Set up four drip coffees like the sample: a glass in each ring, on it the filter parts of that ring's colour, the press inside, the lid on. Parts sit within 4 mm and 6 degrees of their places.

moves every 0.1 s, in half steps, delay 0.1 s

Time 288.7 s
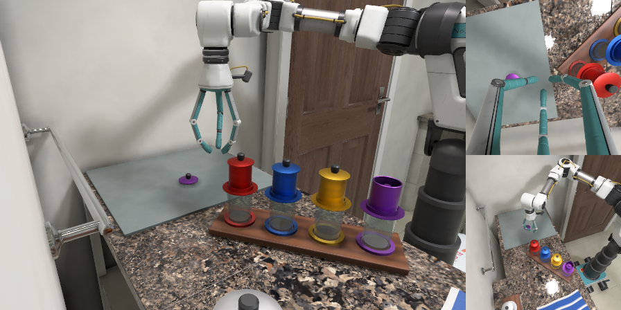C521 R489563432501600500491500400028t500480699i517510700m482510700e528479514

R416564588e506526523
R425566578
R435566567
R455560549
R472548532
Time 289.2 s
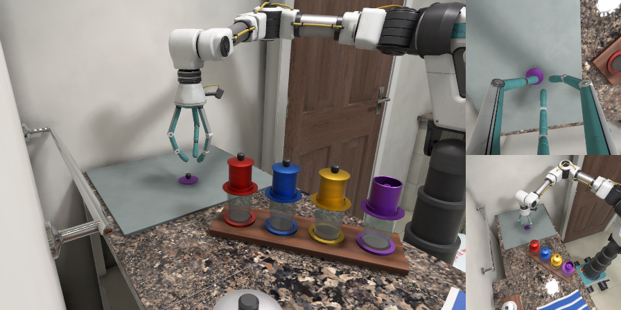C521 R472576449501600500491500400028t500480699i517510700m482510700e529485518

R487530515
R496514505
hold
hold
hold
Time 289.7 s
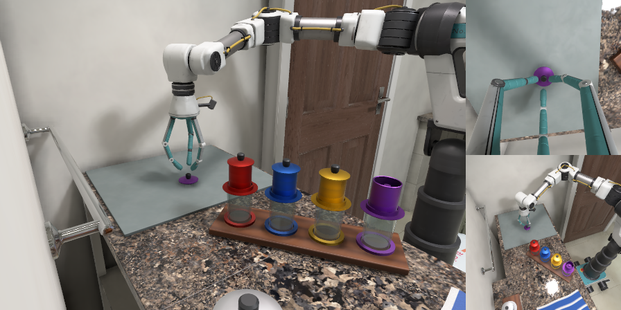C521 R468583453500600501491501400028t500480699i517510700m482510700e529488518

R506510500
R507522498
R506532500
R504532499
R502526499
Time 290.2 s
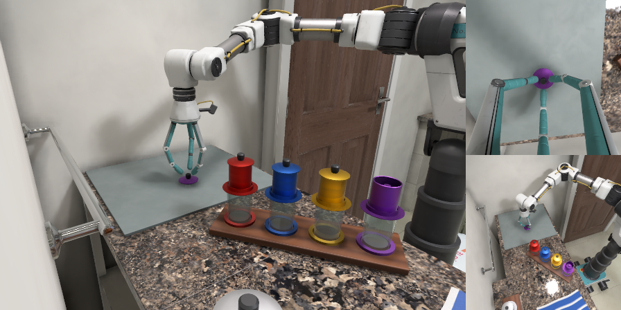C521 R468587453500600501491501400028t500480699i517510700m482510700e529489518

R504518499
hold
hold
hold
hold
Rt500504500i495497500m505497500
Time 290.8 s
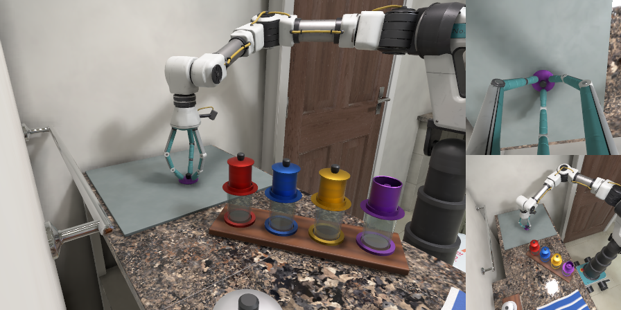C521 R468591453500600501491501400028t500480699i517510700m482510700e529490517

hold
Rt500504501i495497500m505497500
Rt500504501i495497500m505497500
Rt500505500i495497500m505497500
Rt500507500i495497500m505497500
